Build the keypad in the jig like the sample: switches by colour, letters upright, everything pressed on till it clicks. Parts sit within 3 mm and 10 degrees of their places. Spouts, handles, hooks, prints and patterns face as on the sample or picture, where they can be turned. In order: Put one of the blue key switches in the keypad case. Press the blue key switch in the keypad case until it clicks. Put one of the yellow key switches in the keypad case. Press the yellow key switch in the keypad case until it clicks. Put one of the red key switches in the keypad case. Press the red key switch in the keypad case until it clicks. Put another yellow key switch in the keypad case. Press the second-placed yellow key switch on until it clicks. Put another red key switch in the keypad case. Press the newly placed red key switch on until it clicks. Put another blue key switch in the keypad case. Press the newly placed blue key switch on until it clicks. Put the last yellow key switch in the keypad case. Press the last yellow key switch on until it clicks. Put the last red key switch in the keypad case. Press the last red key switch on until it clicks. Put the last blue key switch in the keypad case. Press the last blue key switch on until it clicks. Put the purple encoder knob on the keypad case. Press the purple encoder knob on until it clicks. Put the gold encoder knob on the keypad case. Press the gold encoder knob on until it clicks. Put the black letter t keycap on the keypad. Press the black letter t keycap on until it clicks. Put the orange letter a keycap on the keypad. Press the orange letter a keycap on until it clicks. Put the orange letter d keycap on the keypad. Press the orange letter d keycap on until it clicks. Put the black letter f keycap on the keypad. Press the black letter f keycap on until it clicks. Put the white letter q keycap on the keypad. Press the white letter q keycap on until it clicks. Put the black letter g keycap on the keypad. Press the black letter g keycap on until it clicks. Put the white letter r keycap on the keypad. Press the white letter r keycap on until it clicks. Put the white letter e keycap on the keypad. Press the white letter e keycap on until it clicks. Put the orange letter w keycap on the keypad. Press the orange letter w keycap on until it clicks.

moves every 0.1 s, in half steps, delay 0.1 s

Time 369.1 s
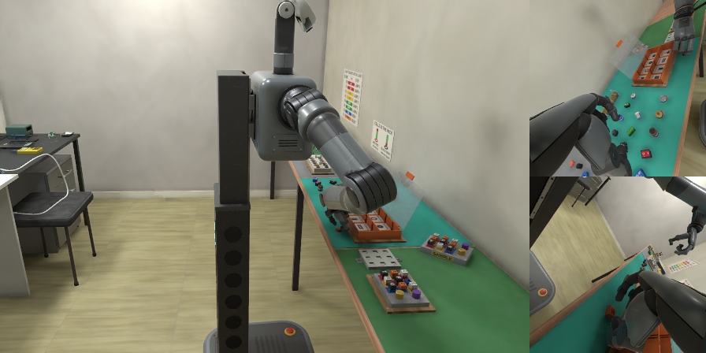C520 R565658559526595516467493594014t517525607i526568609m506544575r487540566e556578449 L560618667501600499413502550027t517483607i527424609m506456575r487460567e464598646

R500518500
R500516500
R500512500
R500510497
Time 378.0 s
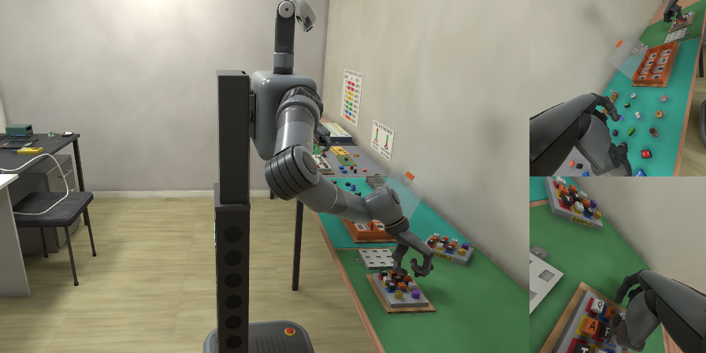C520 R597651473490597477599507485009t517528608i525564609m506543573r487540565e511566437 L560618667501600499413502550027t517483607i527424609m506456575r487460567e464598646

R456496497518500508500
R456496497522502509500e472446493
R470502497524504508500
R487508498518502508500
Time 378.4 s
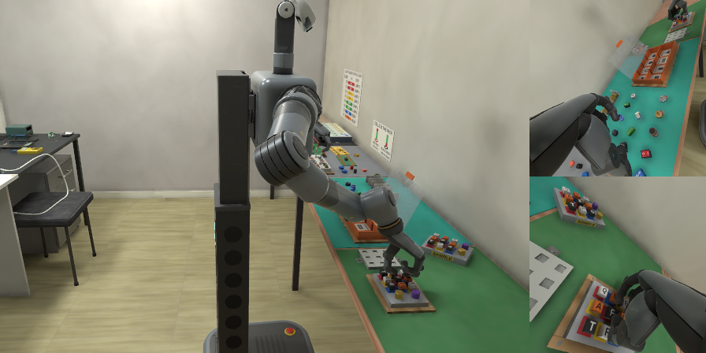C520 R589650473484598491598515486009t517528608i525564609m506544574r487540566e506558436 L560618667501600499413502550027t517483607i527424609m506456575r487460567e464598646

R497512497511502506500
R501522499506500503500
R499534499i500501500
R493542498
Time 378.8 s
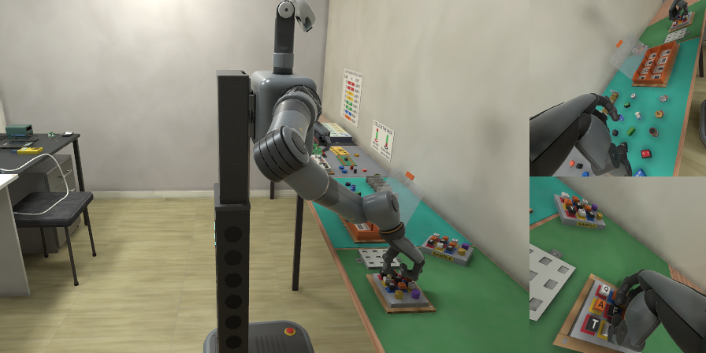C520 R589652473483598499598517487007t517528608i525560607m506544574r487540566e506556436 L560618667502600499413502550027t517483607i527424609m506456575r487460567e464598646

R490546498i500505504
R487546498i500507506
R486540497i501509508
R486522497t500501500i501511509
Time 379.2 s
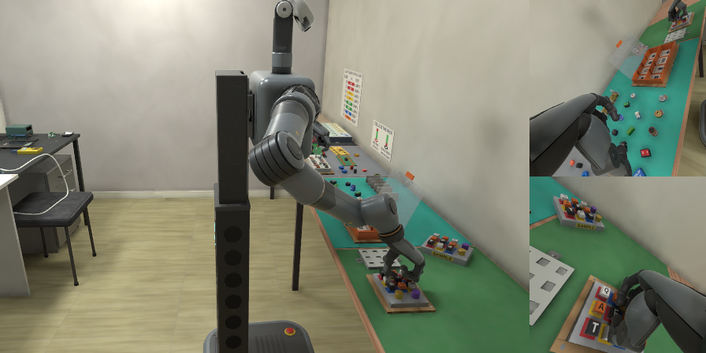C520 R590653473486599499598513487006t517528608i525558604m506544574r487540566e504559437 L560618667502600499413502550027t517483607i527424609m506456575r487460567e464598646

R485504498500502511500i501512508
R487496498498500504500i501512508
R494490497499500496500i501510505e486490502
R500488489499500484500
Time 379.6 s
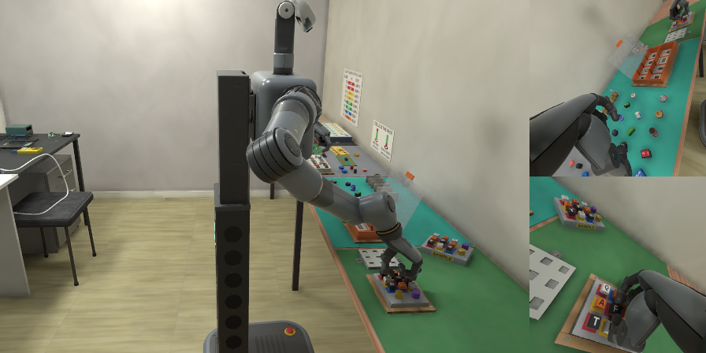C520 R588651473486599500598514486010t517529608i526566611m506544574r487540566e502557437 L560618667501600499413502550027t517483607i527424609m506456575r487460567e464598646

R504492483500500476500i500503501
R502496487501500483500i500495497
Ri499493496
R501500499
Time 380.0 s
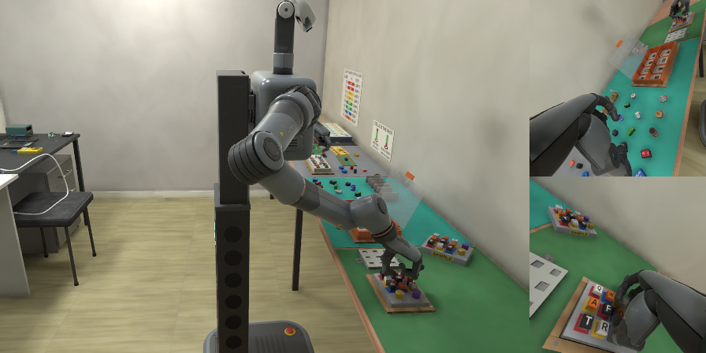C520 R589649470498600500599502486011t517529608i526568612m506544574r487540566e493559440 L560618667502600499413502550027t517483607i527424609m506456575r487460567e464598646

hold
hold
hold
R499494499499498499500t500493500i501507500
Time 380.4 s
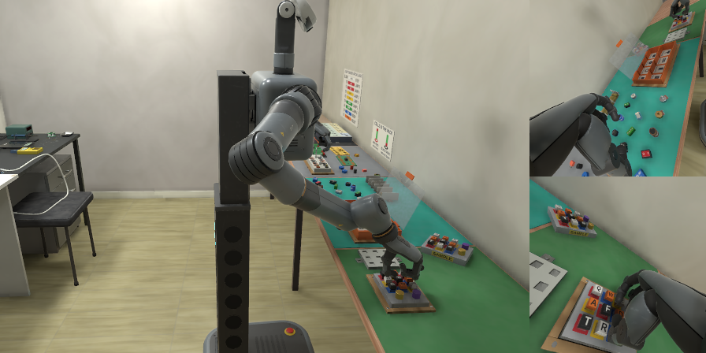C520 R589649470498600500599502486009t517529608i526564609m506544574r487540566e493559440 L560618667501600499413502550027t517483607i527424609m506456575r487460567e464598646

R499488496499496499500t500487501i501512500
R495484480500486500500t500487502i501514502
R493484466500474500500t500489502
R489488458500470500500e479472506
